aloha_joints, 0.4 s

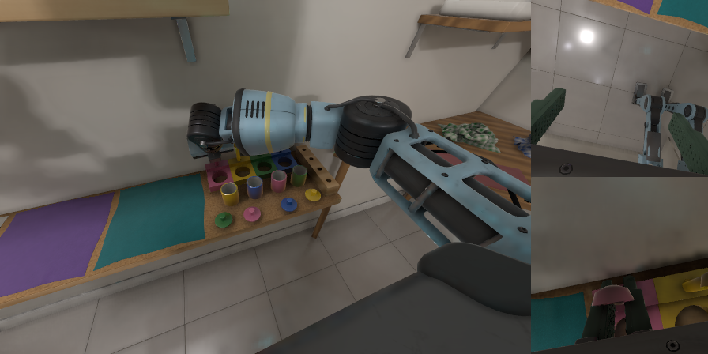R joints 125 11 -96 74 -121 71 -109, 703 -29 78, 58 -1 -82, -2 -100 0, 11. L joints 29 113 30 128 122 -94 46, 354 352 240, 0 0 -100, 0 -100 0, 110. Torso joints 288. Base. Head -20 46. Camera 225 -28 440, 65 -24 -72, -35 -94 0
[0.508, 1.966, 0.522, 2.229, 2.135, -1.634, 0.801, 1.00, 2.188, 0.189, -1.673, 1.285, -2.107, 1.232, -1.903, 0.10, 0.288, 0.000, 0.000, 0.000, -0.352, 0.800]

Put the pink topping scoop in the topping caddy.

[0.508, 1.966, 0.522, 2.229, 2.135, -1.634, 0.801, 1.00, 2.173, 0.187, -1.682, 1.282, -2.120, 1.219, -1.894, 0.06, 0.288, 0.000, 0.000, 0.000, -0.352, 0.800]
